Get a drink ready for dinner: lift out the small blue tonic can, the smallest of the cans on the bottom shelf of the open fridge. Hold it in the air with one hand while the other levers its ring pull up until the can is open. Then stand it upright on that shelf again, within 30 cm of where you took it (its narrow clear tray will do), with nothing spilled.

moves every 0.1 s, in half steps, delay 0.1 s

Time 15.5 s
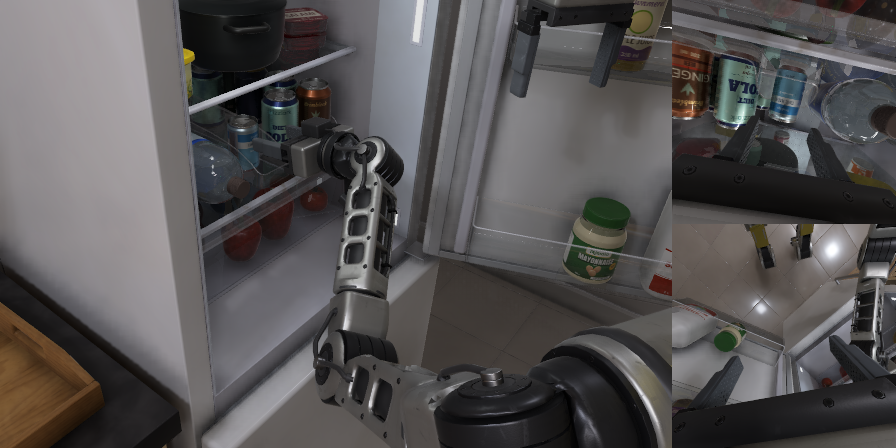C534 R570567425500600500407500463110e634529395 L478610474428517568431500427062e512636373

L457508541
L464506535
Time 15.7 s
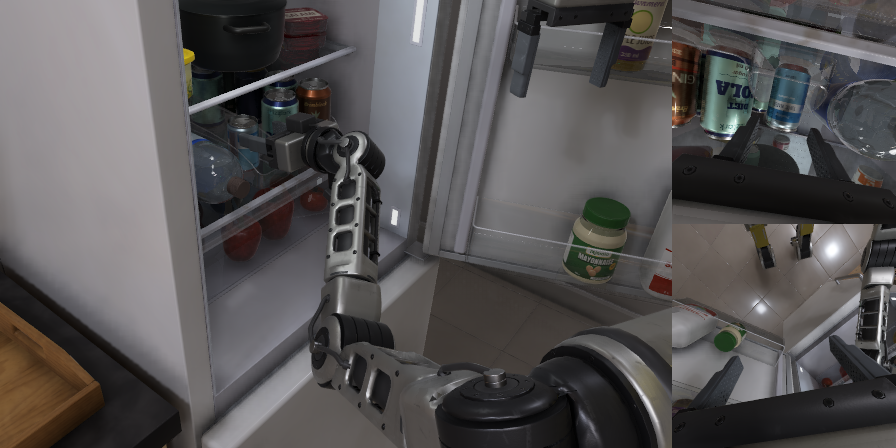C534 R570567425500600500407500463110e634529395 L473611479428517568431500427062e511632376

L468506528
L474506524
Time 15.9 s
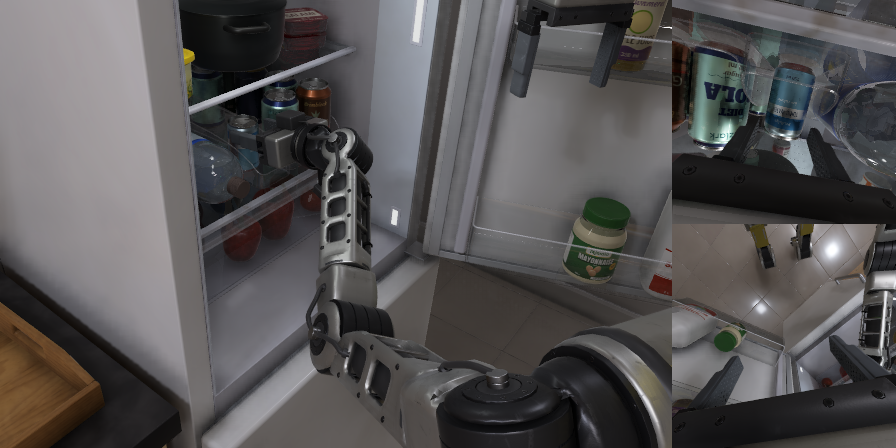C534 R571567425500600500407500463110e634529395 L469611483428517568431500427062e510628378

L480506522
L487502513
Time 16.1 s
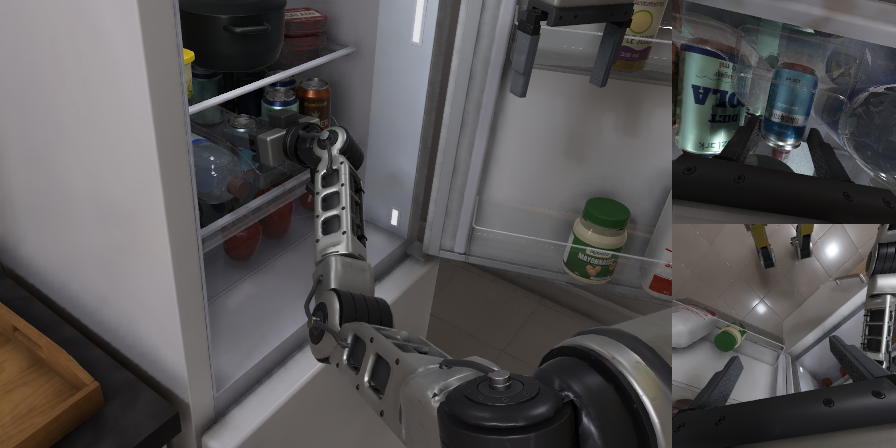C534 R570567425500600500407500463110e634529395 L466612486428517568431500427062e510625379

L494500504
hold
